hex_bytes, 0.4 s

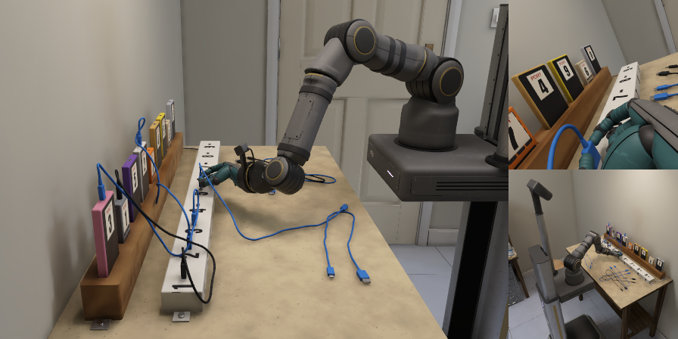R -119 367 983, -95 32 -1, 0 2 100, 5, tips 14 27 91, 16 50 92, 5 38 52. Base. Camera 1243, 0 33 95, 100 -1 0

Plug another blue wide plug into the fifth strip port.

7C97FD81A8058117A4FFF800800800800800800800800800800800800
